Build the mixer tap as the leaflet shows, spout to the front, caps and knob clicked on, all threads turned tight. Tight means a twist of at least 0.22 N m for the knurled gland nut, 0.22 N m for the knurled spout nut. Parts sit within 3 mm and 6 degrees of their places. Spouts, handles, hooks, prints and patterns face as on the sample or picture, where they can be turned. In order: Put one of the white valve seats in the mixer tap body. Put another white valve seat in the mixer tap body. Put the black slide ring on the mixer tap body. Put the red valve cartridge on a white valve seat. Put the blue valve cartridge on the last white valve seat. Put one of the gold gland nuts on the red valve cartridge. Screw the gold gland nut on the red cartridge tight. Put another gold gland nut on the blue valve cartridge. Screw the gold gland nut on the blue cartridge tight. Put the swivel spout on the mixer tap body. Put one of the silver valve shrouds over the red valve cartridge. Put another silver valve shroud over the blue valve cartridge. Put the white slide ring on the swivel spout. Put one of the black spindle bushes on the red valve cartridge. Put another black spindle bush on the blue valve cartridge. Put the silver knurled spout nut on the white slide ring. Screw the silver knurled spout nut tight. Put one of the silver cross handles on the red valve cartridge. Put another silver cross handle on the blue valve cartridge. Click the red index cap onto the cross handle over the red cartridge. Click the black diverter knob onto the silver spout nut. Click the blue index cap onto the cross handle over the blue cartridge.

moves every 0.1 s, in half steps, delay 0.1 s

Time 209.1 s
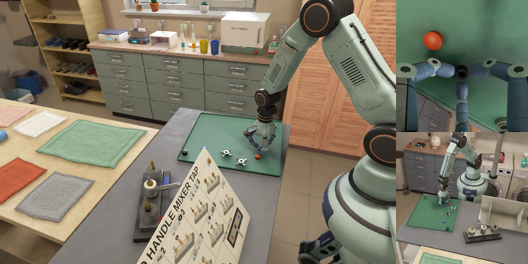C537 R562686465500600500500500600025t500480632i518510633m482510633e583546433

R500502500
hold
hold
Rt500505500i496497500m505497500
hold
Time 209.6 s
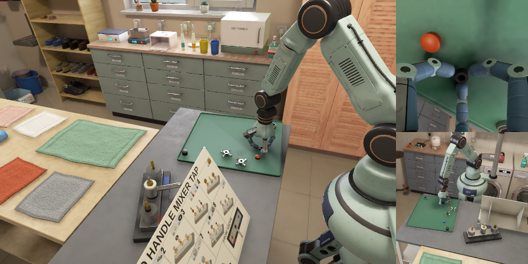C537 R562686465500600500500500600024t500481632i517510633m483510633e583546433

Ri495497500
Rt500504501i495497500m505497500
Rt500499500i499500499m501499499
Rt500503497i493497495m507496495
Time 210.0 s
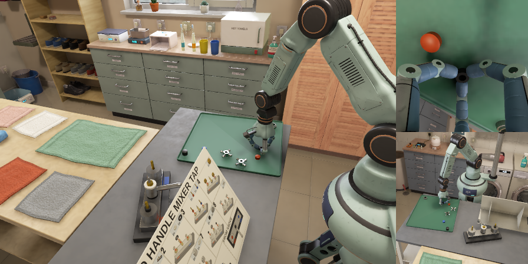C537 R562686465500600500500500600015t500484633i514508634m487507634e583546433

Rt500508494i488493490m513493490
Rt500511492i485491487m516492487
R496490499i485492489m515492489
R493472496t500510494
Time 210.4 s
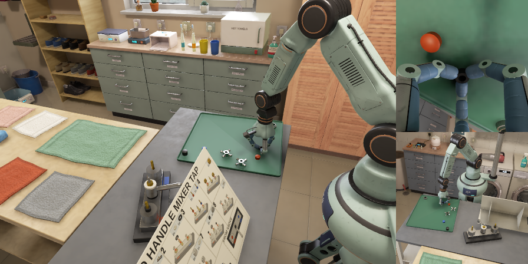C537 R562686465500600500500500600013t500485631i513507632m488507632e583546432

R473454489500496500500
R441444473497490500500
R415444463497486500500m515492488
R400450458500486500500
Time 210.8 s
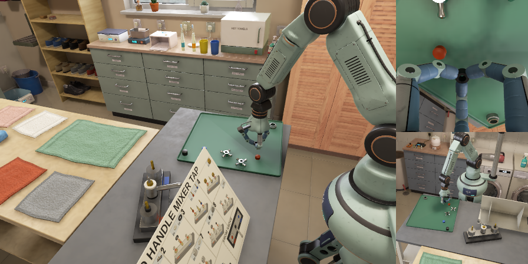C537 R553676461500600500495500600013t500485631i513507632m487507632e584541426

R396456457500484500500
R393460454500482500500
R393464454499482501500
R394466453499482501500
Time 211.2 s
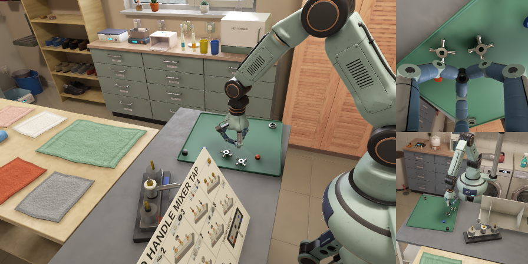C537 R526665450501600500481500598013t500485631i513507632m487507632e576541416

R393468454499480501500
R390470454499480501500
R393470454499480501500
R392472453499478501500
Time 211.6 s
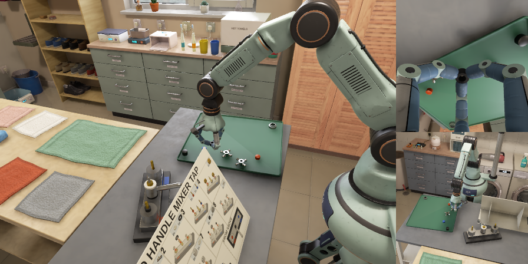C537 R506659442501600500468500595013t500485631i513507632m487507632e569544412

R392474453499480501500
R389476453501480501500
R392478453501480501500
R390478452499482501500
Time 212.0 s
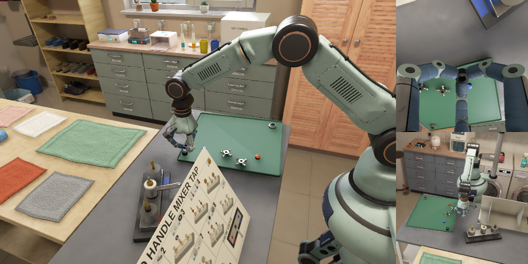C537 R478652430501600501452500588013t500485631i513507632m487507632e554558406

R396482457499484501500
R405486462500484503500
R423492468500484503500i486491489m515493488
R447500479500486503500
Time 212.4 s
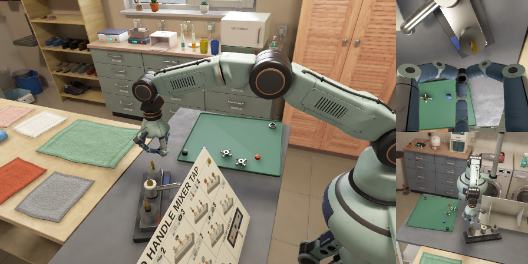C537 R458649422501600500442500581013t500485631i513507632m487507632e542578403

R470504489499490501500
R487502496
hold
hold
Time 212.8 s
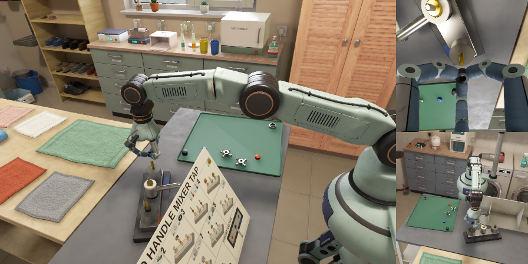C537 R454650420500600500438500578013t500485631i513507632m488507632e538587402

R501510501501500501500
R501522501
R500526500501500501500
R500528500
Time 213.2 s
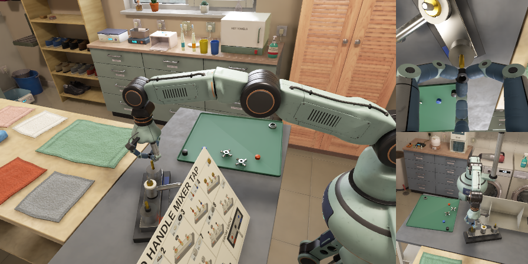C537 R454653420500600501438499578013t500485631i513507632m488507632e539585402

R500530500501502501500
R501534501
R500540500500500500500
R499544501
